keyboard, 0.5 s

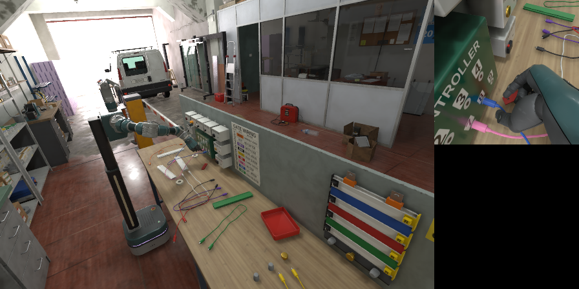R -225 761 1529, 39 82 43, 50 20 -84, 12, tips 15 29 124, 15 68 125, 6 43 74, -10 40 66, -21 39 59. Base. Camera 1763, -5 44 90, 99 11 0

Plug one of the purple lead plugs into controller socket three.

> d6 r12 s99 i4 e3 l3 z4 thumb 0 -6 0 index 0 3 0 middle 1 0 1 ring 0 1 1
